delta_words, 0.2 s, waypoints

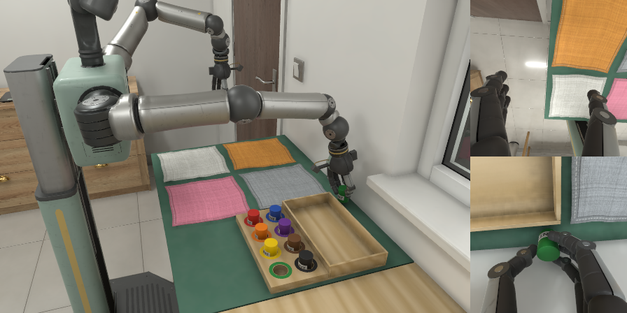R 345 660 1021, 23 97 7, -27 0 96, 33, tips 0 -26 145, 23 8 146, 0 24 146, -23 10 147. L -66 494 1525, 0 100 0, 27 0 -96, 126, tips 0 76 145, 23 -74 147, 0 -74 147, -23 -74 147. Base. Camera 721, -1 46 89, 100 2 0

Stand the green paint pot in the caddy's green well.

R left 3 up 28 near 2 tipaway 0 close 15t500508498i500498499m500496499r500495498 L right 0 tipaway 0 B500500500
